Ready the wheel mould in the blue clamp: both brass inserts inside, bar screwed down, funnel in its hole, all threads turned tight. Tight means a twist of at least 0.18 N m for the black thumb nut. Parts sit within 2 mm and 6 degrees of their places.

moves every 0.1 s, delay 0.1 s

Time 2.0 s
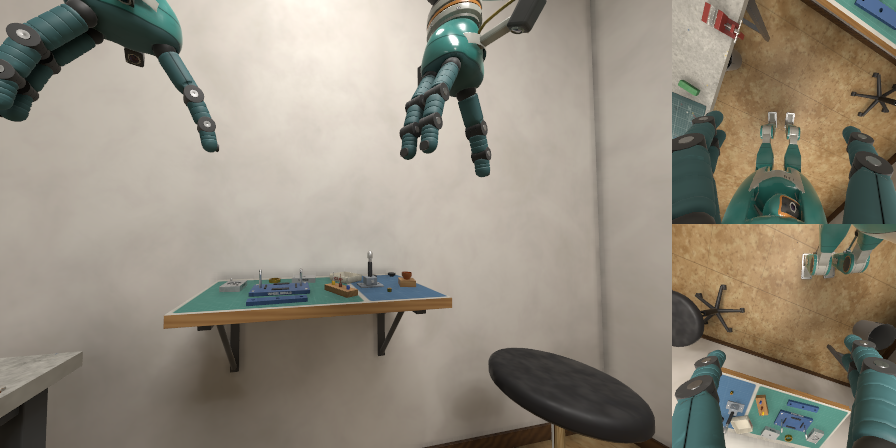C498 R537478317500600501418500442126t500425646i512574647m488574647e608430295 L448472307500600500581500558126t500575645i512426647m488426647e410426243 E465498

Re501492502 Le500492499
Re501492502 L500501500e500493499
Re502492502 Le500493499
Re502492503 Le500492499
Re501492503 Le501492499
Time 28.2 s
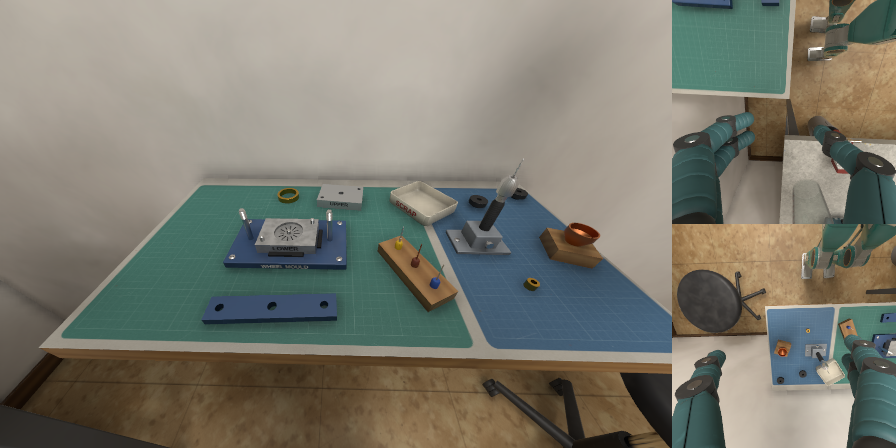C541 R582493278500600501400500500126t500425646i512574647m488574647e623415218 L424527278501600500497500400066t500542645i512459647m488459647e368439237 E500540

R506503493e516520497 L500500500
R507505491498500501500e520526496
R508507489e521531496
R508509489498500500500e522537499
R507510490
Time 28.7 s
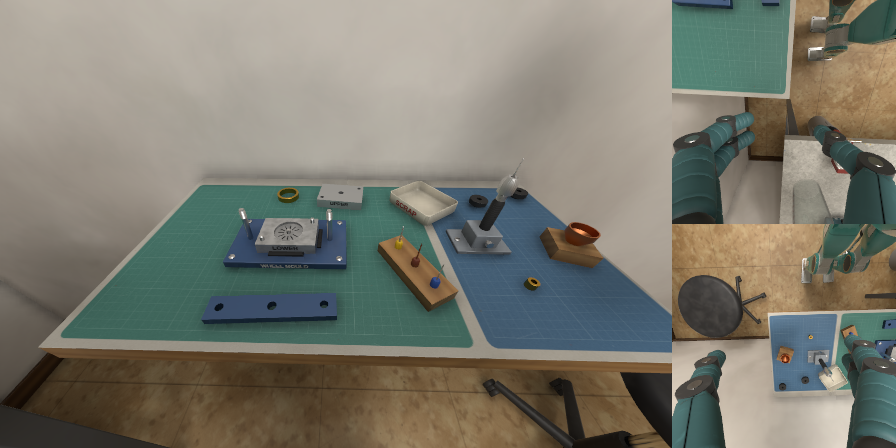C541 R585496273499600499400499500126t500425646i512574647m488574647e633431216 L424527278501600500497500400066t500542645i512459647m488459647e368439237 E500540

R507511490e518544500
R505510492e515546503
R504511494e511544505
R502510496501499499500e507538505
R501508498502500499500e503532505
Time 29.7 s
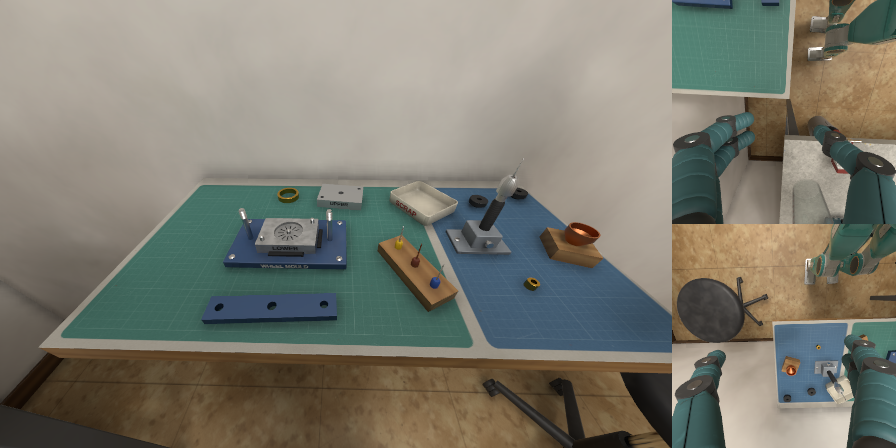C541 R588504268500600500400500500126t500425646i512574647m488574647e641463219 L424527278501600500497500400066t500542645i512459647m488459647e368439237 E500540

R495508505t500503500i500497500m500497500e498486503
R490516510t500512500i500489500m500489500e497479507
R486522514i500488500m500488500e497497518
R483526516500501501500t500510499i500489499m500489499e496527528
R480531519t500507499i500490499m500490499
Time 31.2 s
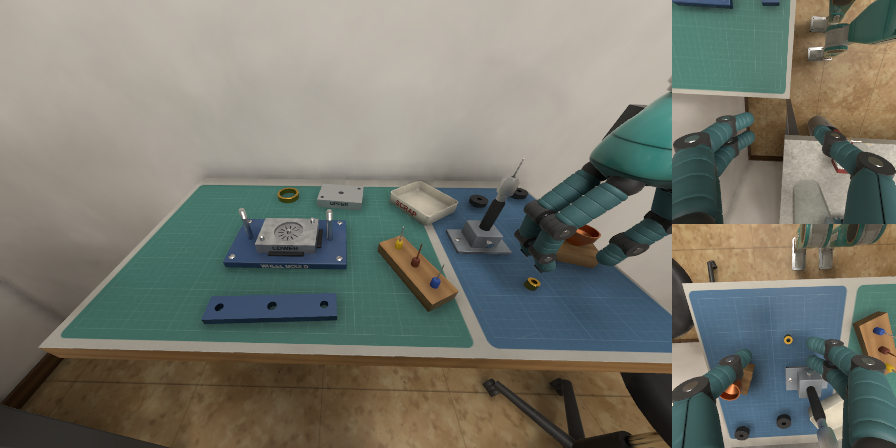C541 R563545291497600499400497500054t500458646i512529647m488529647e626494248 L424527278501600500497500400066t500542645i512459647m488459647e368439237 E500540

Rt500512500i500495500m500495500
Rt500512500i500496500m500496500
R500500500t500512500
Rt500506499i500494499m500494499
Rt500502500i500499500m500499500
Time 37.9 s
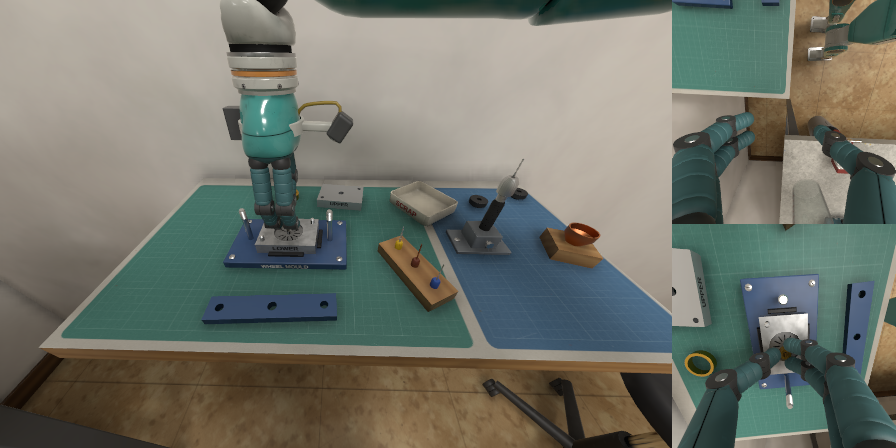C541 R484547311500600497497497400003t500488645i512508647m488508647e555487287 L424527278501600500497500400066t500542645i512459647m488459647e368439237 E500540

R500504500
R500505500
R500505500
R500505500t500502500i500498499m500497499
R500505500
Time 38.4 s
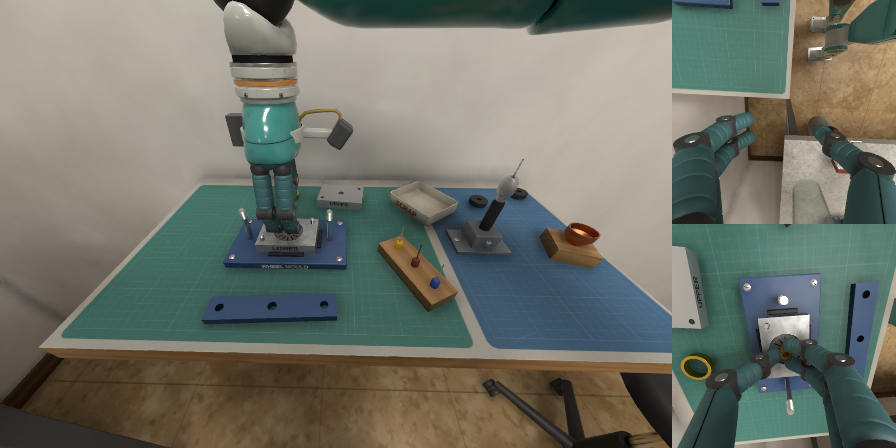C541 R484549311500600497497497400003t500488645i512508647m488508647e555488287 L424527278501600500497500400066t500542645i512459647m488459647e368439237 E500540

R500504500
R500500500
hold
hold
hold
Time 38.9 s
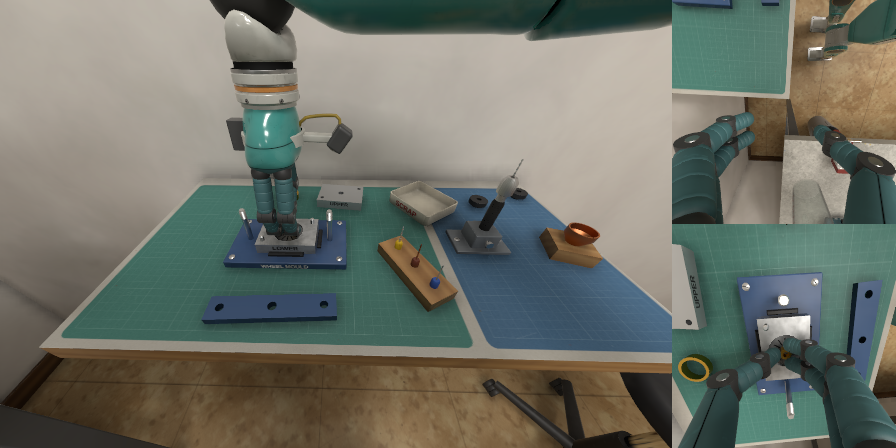C541 R484549311500600497497497400002t500488646i512507646m488508647e555488287 L424527278501600500497500400066t500542645i512459647m488459647e368439237 E500540

hold
hold
Rt500501499
Ri500499500m500499500
Rt500499500i500501500m500501500
Rt500498500i500502500m500502500
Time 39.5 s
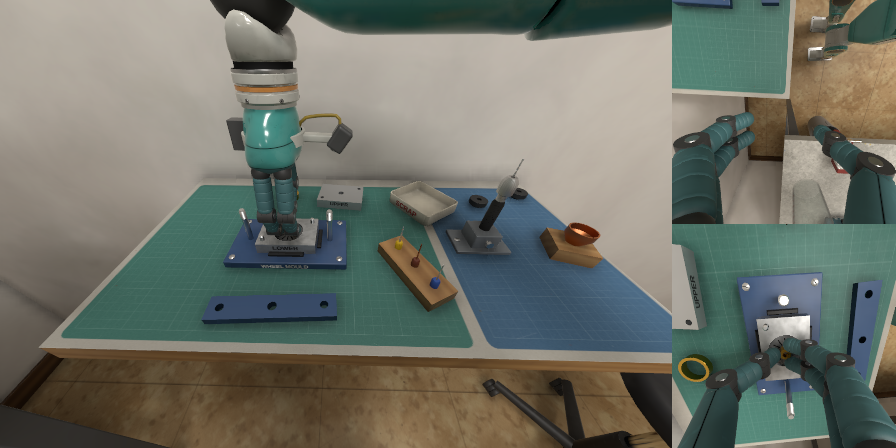C541 R484549311500600497497497400003t500488646i512508647m488508647e555488287 L424527278501600500497500400066t500542645i512459647m488459647e368439237 E500540

Rt500496500i500504500m500504500
Rt500495500i500505500m500505500
hold
Rt500495501
Rt500495501
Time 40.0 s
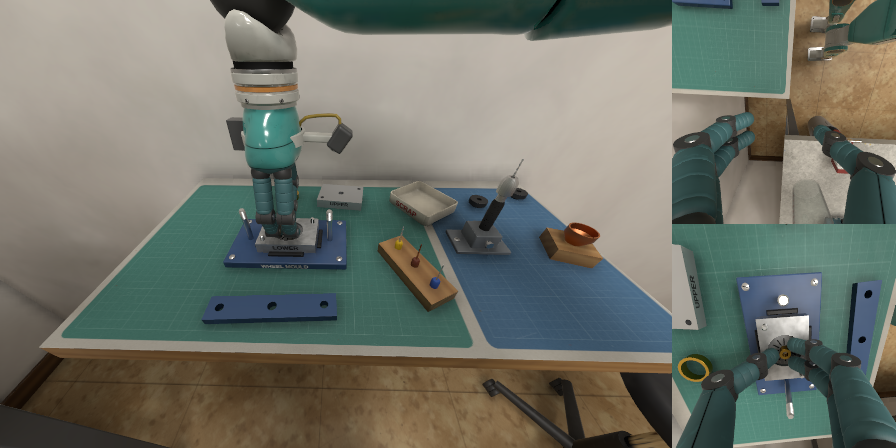C541 R484549311500600497497497400010t500485645i512512646m488512646e555488287 L424527278501600500497500400066t500542645i512459647m488459647e368439237 E500540

Rt500494502m500502500
R500500500
Rt500494502m500502500
R500500501t500494502m500502501
Rt500493502
Rm500502501
Rt500493502
Rt500493502
Lt500497500i500503500m500503500
R500500501t500492502 Lt500495500i500505500m500505500
R500499501 Lt500495500
R500498501 Lt500495500i500505500m500505500
R500498502t500493502m500499500 L501500501t500498500i500502500m500502500
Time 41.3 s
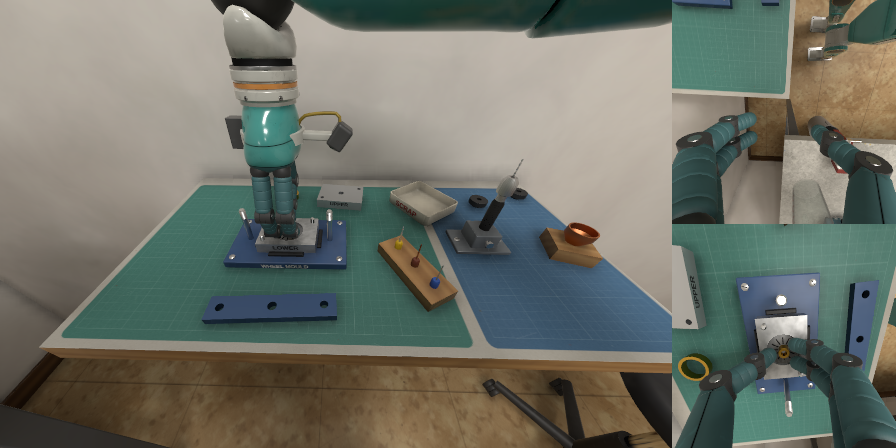C541 R484549311500600497497497400015t500482645i512513646m488515647e555488287 L424527278501600500497500400057t500538646i512463647m488463647e368439237 E500540

R500496501 L507502508t500491499i500507499m500507499
R500494500 L514504517t500497500i500502500m500503500
R500492500t500504500i500501500m500501500 L524507529t500490498i500508499m500508499
R501490500t500507499m500501500 L533509539t500502500i500499500m500499500
R508484500t500507498 L538510544501500500500
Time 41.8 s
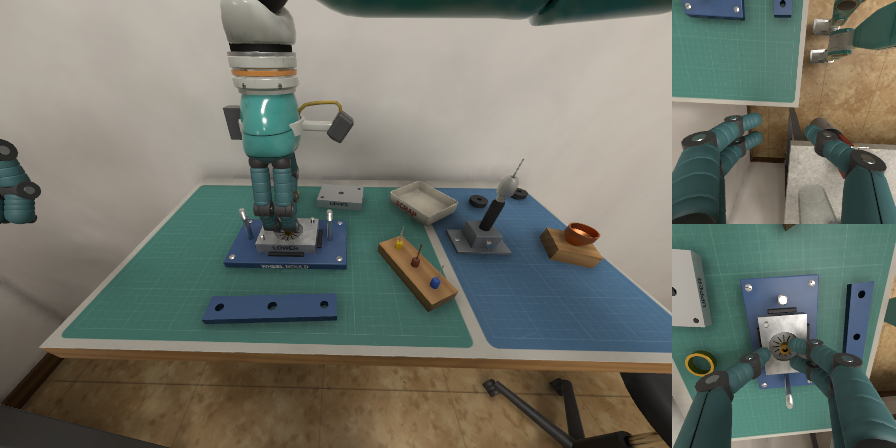C541 R484546311500600497497497400019t500478647i512513646m488514647e556486288 L432529287500600500497500400042t500529645i512470646m488470646e376441254 E500540

R517478500i500501500 L540510547t500505501e539507552
R529470499500502500500 L540511546e541508546
R540464498501503500500t500501500 L540511547e542511541
R546460497501504500500t500501500 L541511547501500500500
R549461497500504499500 L541512547
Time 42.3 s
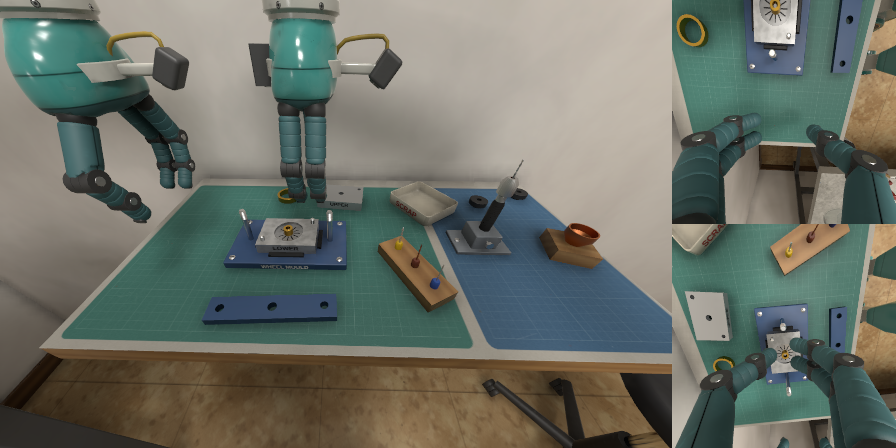C541 R496532311499600498495498400014t500484645i512514646m488515647e568480289 L452535310500600500497500400049t500534645i512467646m488468646e394445274 E500540

R550464498500504499500e547470494 L539511546502500500500
R553469498500505500500e550469489 L538511545
R558477497500505500500 L534510540
R561486497500505499500 L529510534
R561496497500505499500 L519511523
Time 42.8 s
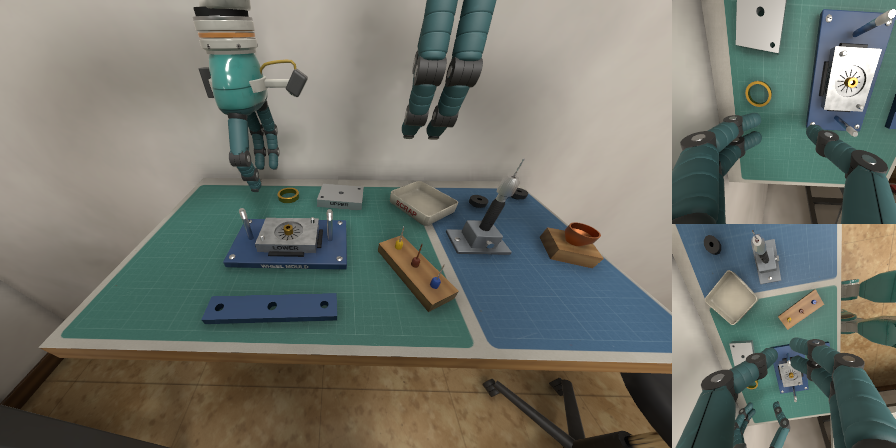C541 R529513309499600499485499401013t500484645i512514646m488515647e601467280 L475541336500600501497501400049t500534645i512467646m488467646e424457290 E500540

R561503497500505500500 L510511513
R559512498500504500500 L503507506
R556520498500504499500 L501503502
R548524498500504499500
R537524499
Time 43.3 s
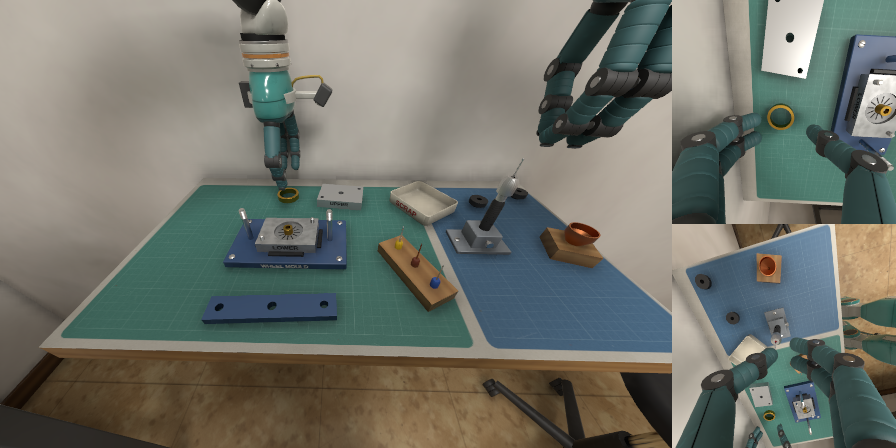C541 R561519307500600499476499403013t500484645i512514646m488515647e623467261 L479545341500600502497502400049t500534645i512467646m488467646e428460291 E500540

R527520499501501500500
R517514500501501500500
R509507500
hold
hold
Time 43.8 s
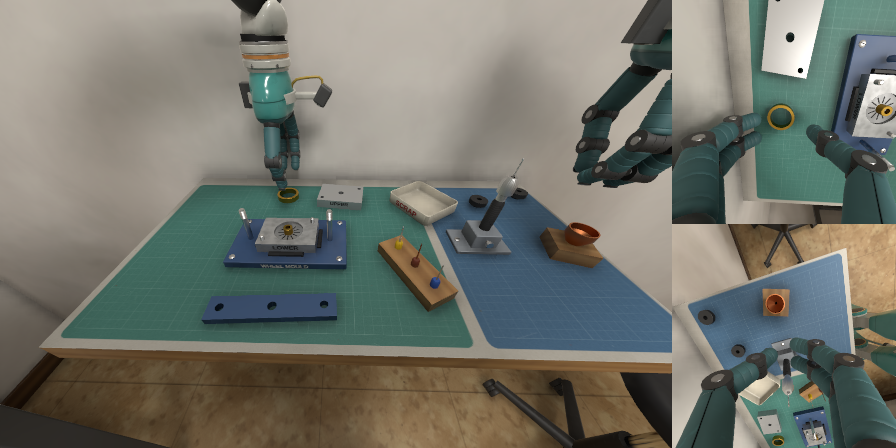C541 R572527307500600500475500403013t500484645i512514646m488515647e627468255 L479545341500600502497502400049t500534645i512467646m488467646e428460291 E500540

hold
L499508501
L498517503
L498521503
L499520502
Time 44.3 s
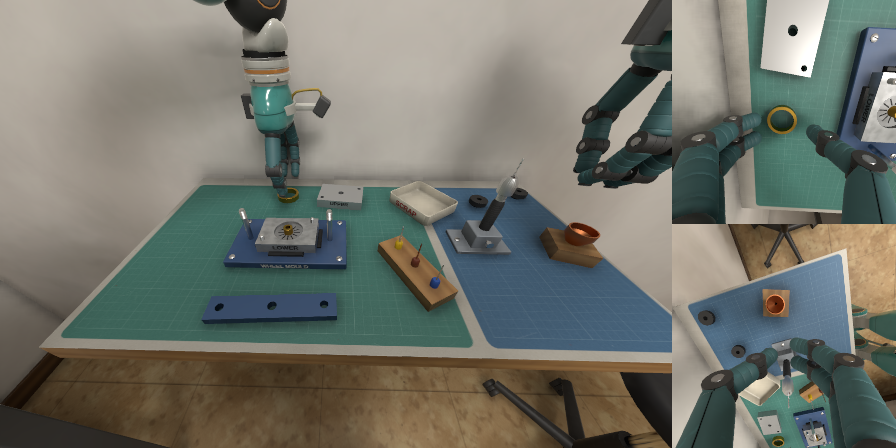C541 R572527307500600500475500403013t500484645i512514646m488515647e627468255 L479550342500600502497502400049t500534645i512467646m488467646e429463291 E500540

L499517500
L500512500
hold
hold
hold
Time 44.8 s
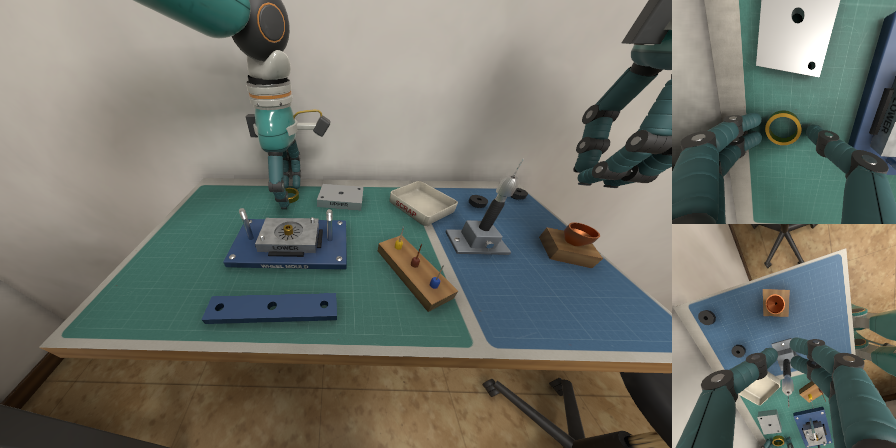C540 R572527307500600500475500403013t500484645i512514646m488515647e627468255 L478556342500600502497502400049t500534645i512467646m488467646e431468292 E500540

hold
Lt500496500i500504500m500504500
Lm500505500
Lt500496500i500504500
Lt500496500i500504500m500505500
Lt500496500i500504500m500505500
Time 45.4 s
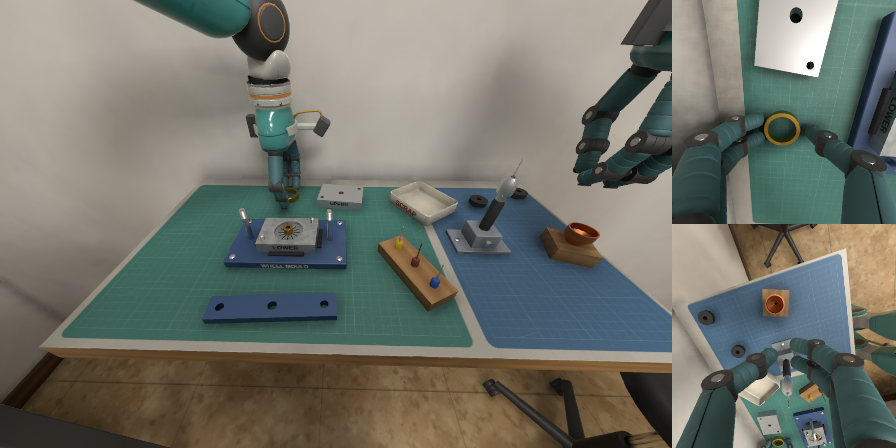C540 R572527307500600500475500403013t500484645i512514646m488515647e627468256 L478556342500600501497501400045t500532645i512470646m488471646e431468292 E500540

Lt500495500i500504500
Lt500501500i500504500m500505500
Lt500501500i500504500m500505500
Lt500501500i500504500
Li500504500m500505500
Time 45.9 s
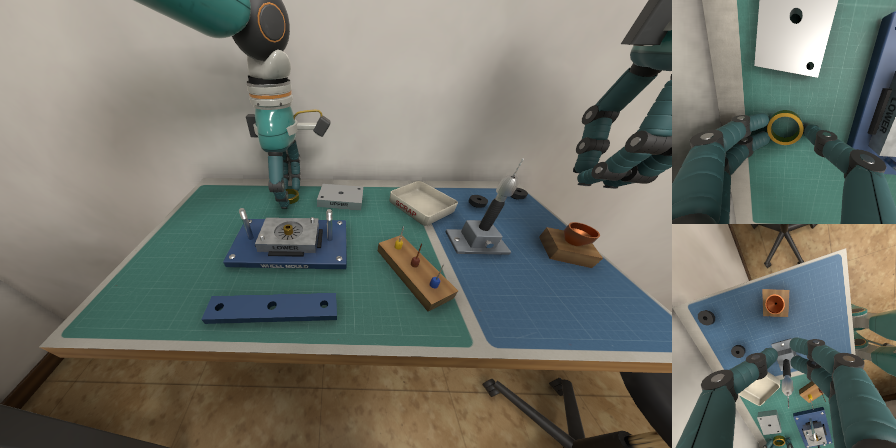C541 R572527307500600500475500403013t500484645i512514646m488515647e627468255 L479556342500600501497501400038t500532645i512476646m488478646e431468292 E500540

Li500504500m500505500
Li500504500m500505500
Li500504500m500501500
Li500499500
Lt500496500i500501500m500503499
Lt500492499i500504499m500506498
Lt500489498i500507498m500508498
Lt500490498
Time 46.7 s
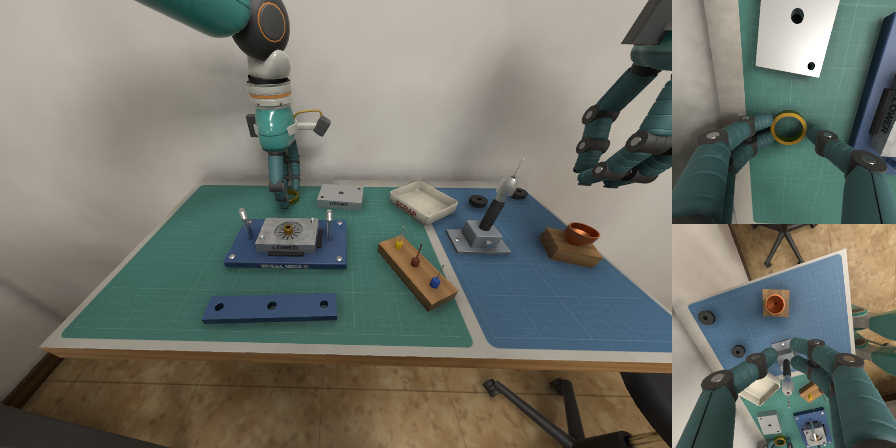C540 R572527307500600500475500403013t500484645i512514646m488515647e627468256 L479556342500600502497502400034t500532645i512481646m488482646e431468292 E500540

L500502501501500500500t500489498i500507498m500507498
Lm500507498
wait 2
L500501501
L500499501
L500496501
L500491499
L502486493
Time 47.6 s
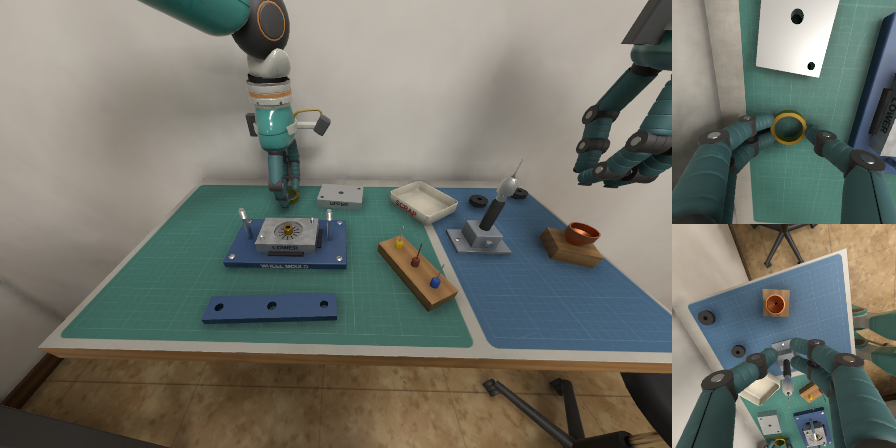C541 R572527307500600500475500403013t500484645i512514646m488515647e627468255 L478554342500600502497502400032t500531645i512481646m488483647e430466291 E500540

L503483484
L505480471
L508479459500499500500e485472496
L509483453
L509490451
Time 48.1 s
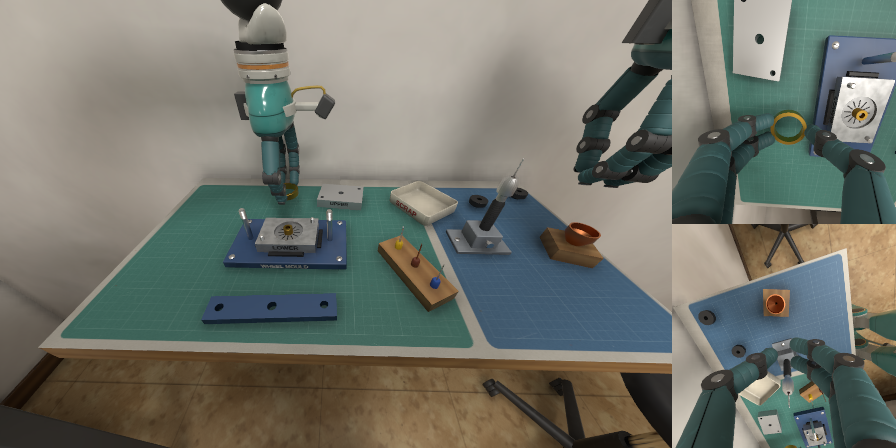C541 R572527307500600500475500403013t500484645i512514646m488515647e627468255 L482544328500600503498503400032t500531645i512481646m488483647e422454290 E500540

L508498457
L506503467
L504508481
L502511492
L501508498499499500500
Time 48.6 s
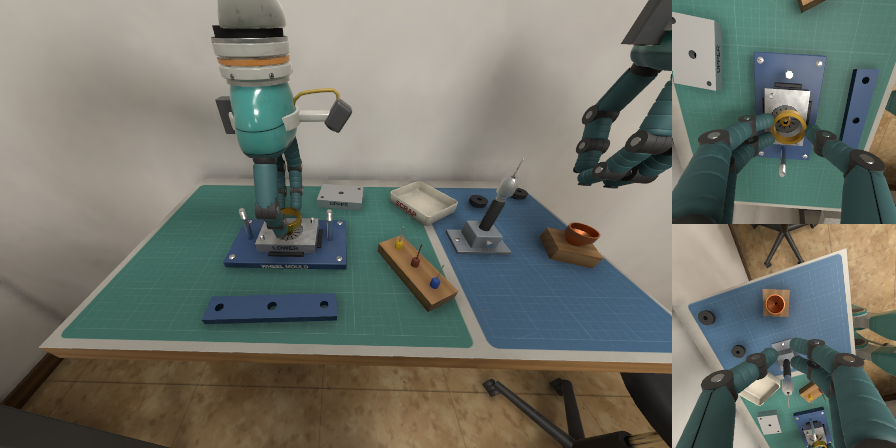C541 R572527307500600500475500403013t500484645i512514646m488515647e627468255 L485545310500600503498503400032t500531645i512481646m488483647e421453289 E500540

hold
hold
hold
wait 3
L499500504
L498500507
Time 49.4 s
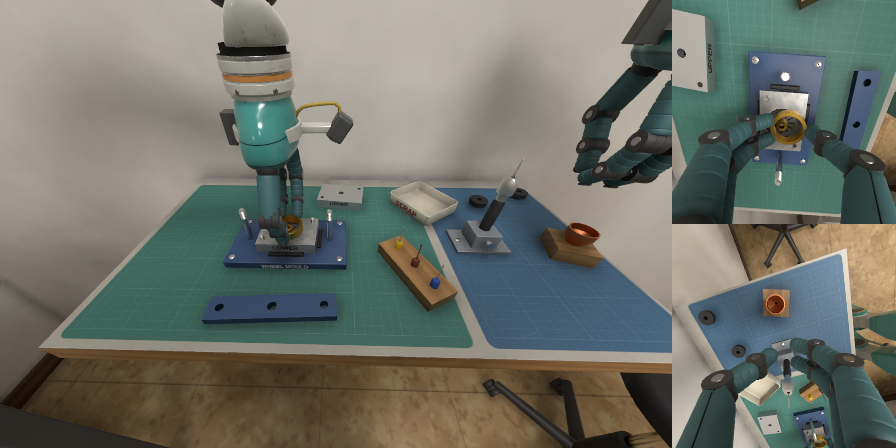C541 R572527307500600500475500403013t500484645i512514646m488515647e627468255 L485546310500600502499502400032t500531645i512481646m488483647e421453289 E500540

L498500505
hold
hold
hold
hold
L500501500501500504500
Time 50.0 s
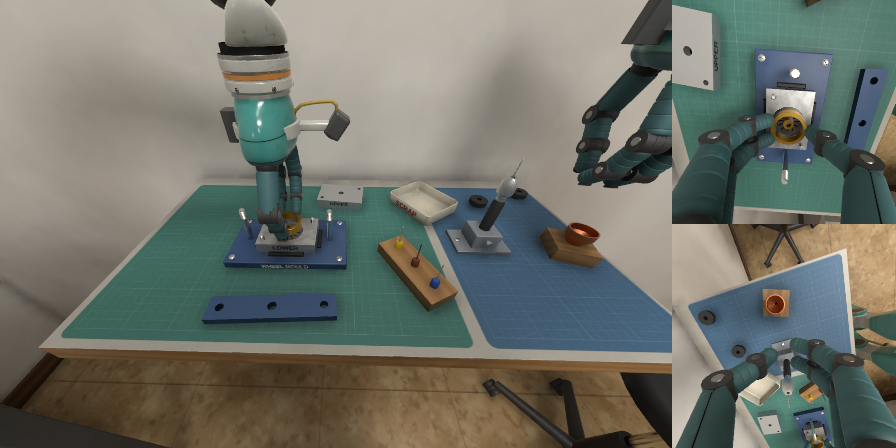C541 R572527307500600500475500403013t500484645i512514646m488515647e627468255 L484546312500600502499502400032t500531645i512481646m488483647e421454289 E500540

L501503500502500508500
L502503500502500509500
L501503500502500508500
L500502501501500505500
L500502500
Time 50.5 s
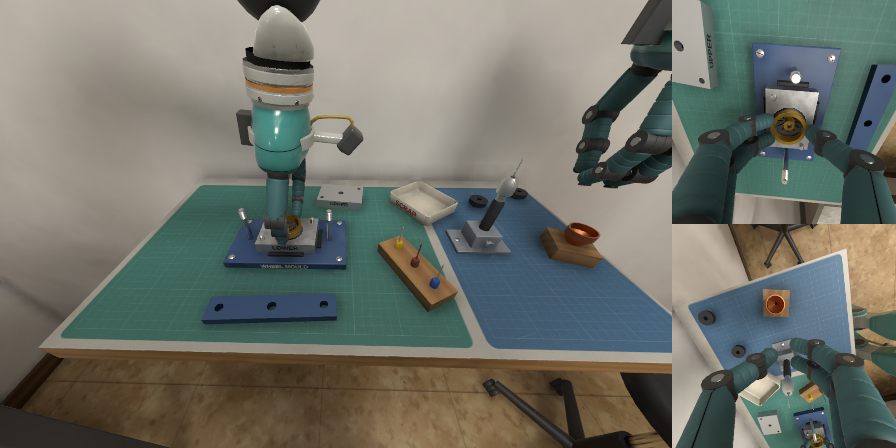C541 R572527307500600500475500403013t500484645i512514646m488515647e627468255 L484548312487599505498505400032t500531645i512481646m488483647e429453291 E500540

hold
L502501499
hold
L502500500500500499500
L500501500499500496500
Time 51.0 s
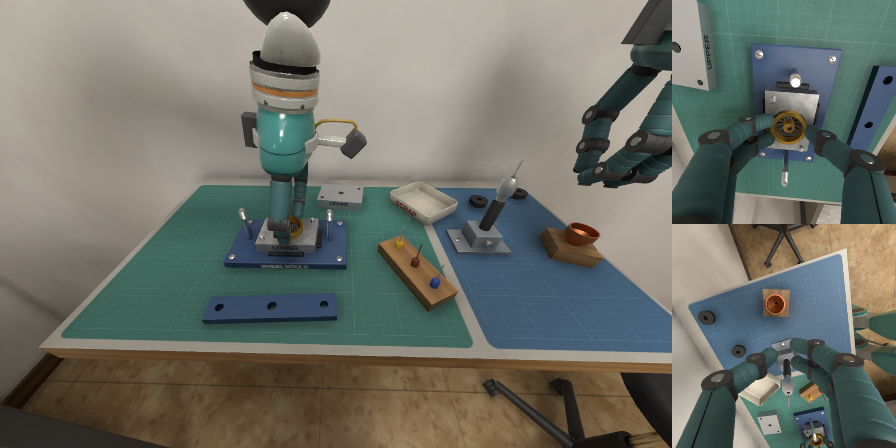C541 R572527307500600500475500403013t500484645i512514646m488515647e627468255 L485548312487599505498505400032t500531645i512481646m488483647e430454291 E500540

L498501500498500492500
L498501500t500493499i500505499m500505499
hold
L500501500m500505498
hold
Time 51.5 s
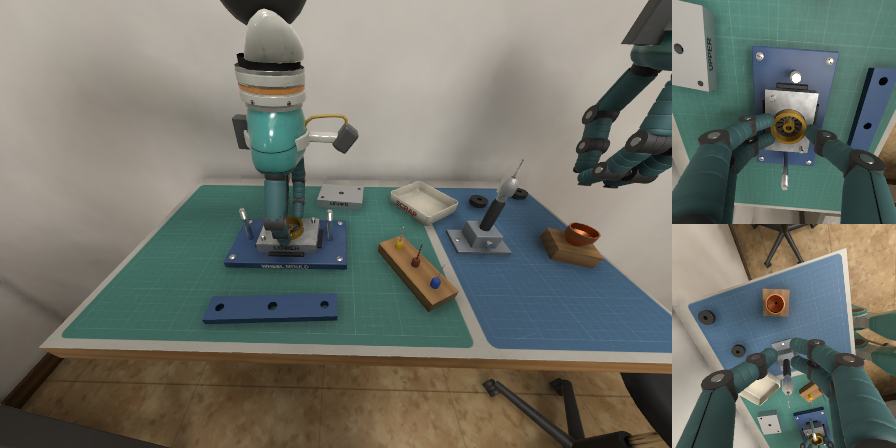C541 R572527307500600500475500403013t500484645i512514646m488515647e627468255 L485549312494600504499504400033t500532646i512481647m488483647e425455290 E500540

hold
Lt500491498i500506498m500506498
Lt500490498m500507498
Li500507498
Lt500492498i500505498m500505498
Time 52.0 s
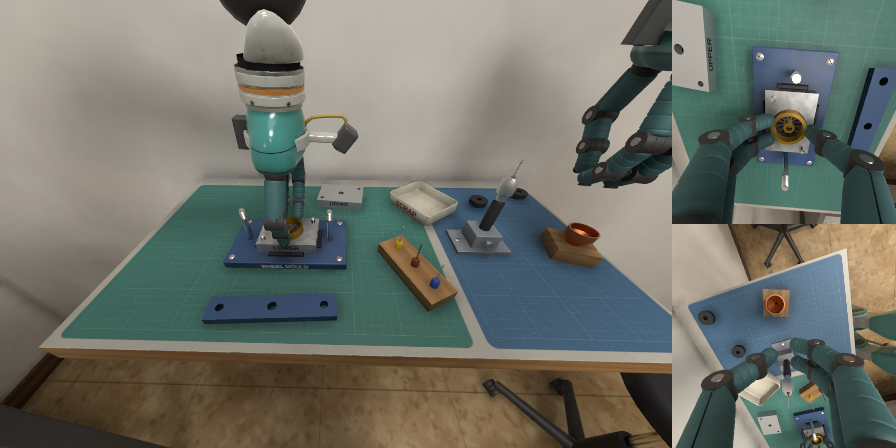C541 R572527307500600500475500403013t500484645i512514646m488515647e627468255 L485549312494600504499504400032t500531646i512481646m488483647e425455290 E500540

Lt500497500i500502500m500502500
Lt500501500i500499500m500499500
Lt500503500i500498500m500498500
Lt500504500i500496500m500497500
Lt500504500i500495500m500496500
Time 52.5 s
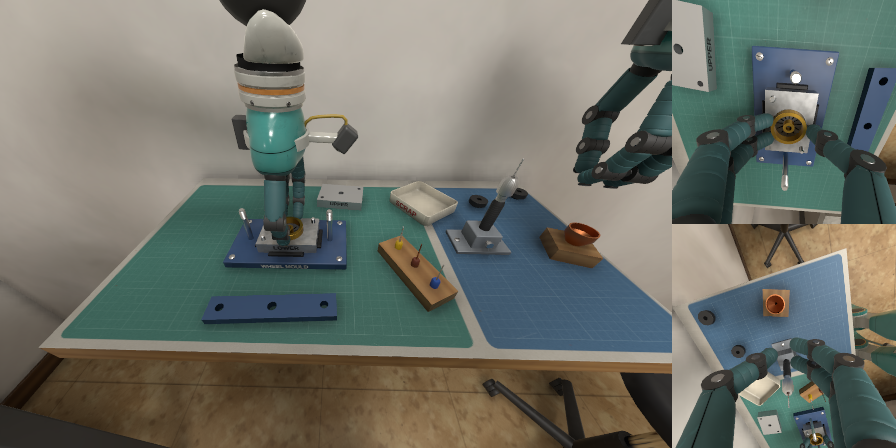C541 R572527307500600500475500403013t500484645i512514646m488515647e627468255 L485549312494600504499504400036t500534646i512480646m488481647e425455290 E500540

Lt500508500i500484501m500485500
Li500483501
Lt500504500i500484501
Lt500498500i500496500
Lt500495500i500501500
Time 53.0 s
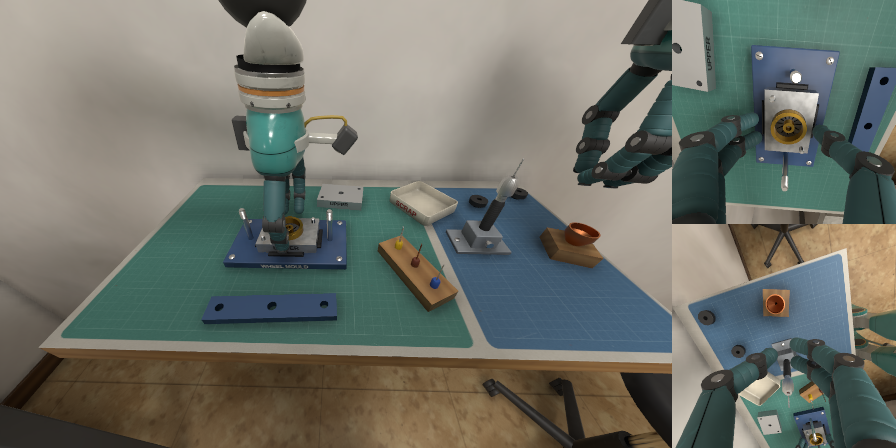C541 R572527307500600500475500403013t500484645i512514646m488515647e627468255 L484549312494600503499503400059t500541646i512463647m488466647e425455290 E500540

Lt500494500i500503500
hold
hold
hold
L500498500
L500497500
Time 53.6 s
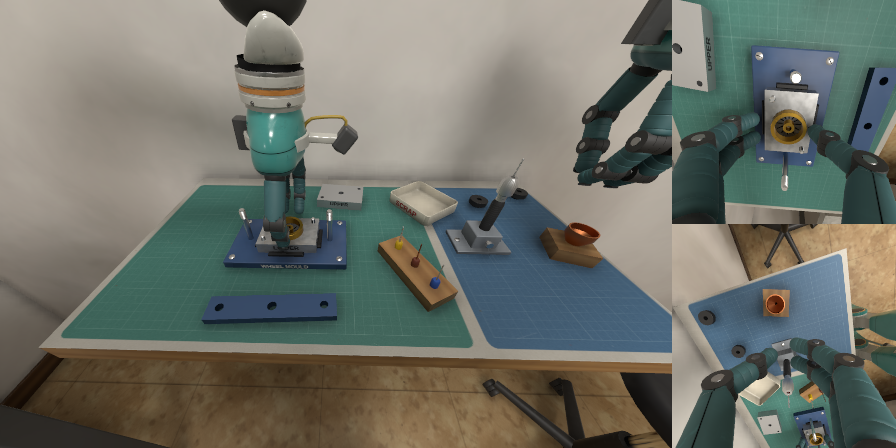C541 R572527307500600500475500403013t500484645i512514646m488515647e627468255 L485549312494600503499503400053t500535646i512465647m488466647e425455290 E500540

L500495500
L500494500
L500493500
L500494500
hold
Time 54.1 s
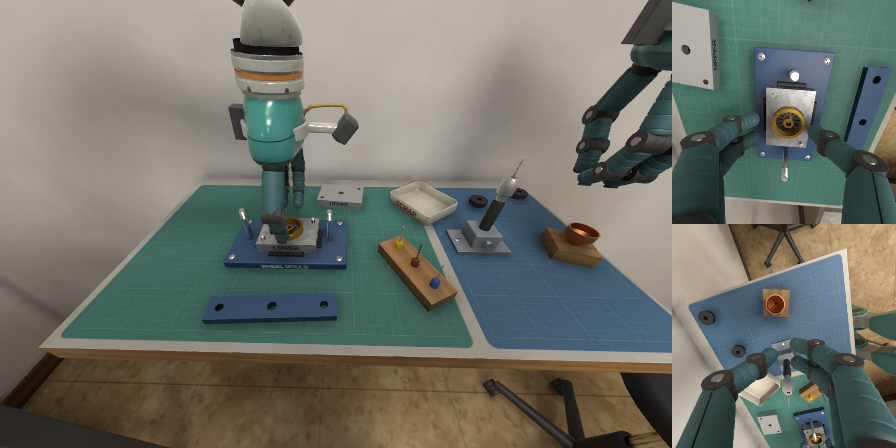C541 R572527307500600500475500403013t500484645i512514646m488515647e627468255 L484545312494600504499503400053t500535646i512465647m488466647e424453290 E500540

L500499500
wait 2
L501501498499500496500t500491500i500509500m500509500
L501502496498500494500t500488500i500512500m500512500e490501497
L500501497498500496500t500487500i500513500m500512500e494500498
L500500499t500488500i500513500m500513500
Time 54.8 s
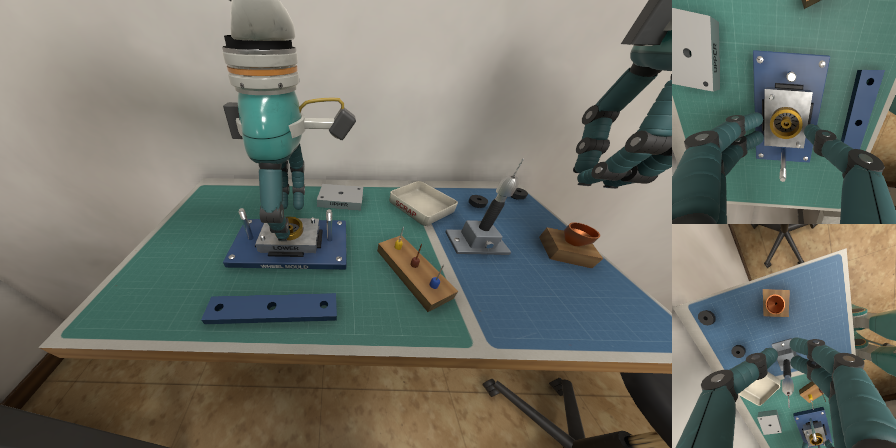C541 R572527307500600500475500403013t500484645i512514646m488515647e627468255 L485546311499600502499502400040t500529646i512471647m488472647e422453289 E500540

Lt500496499i500503499m500503499
Lt500497500i500504500m500503500
Lt500497499i500503499m500502499
Lt500493498i500506499m500505499
Lt500499500i500501500m500501500
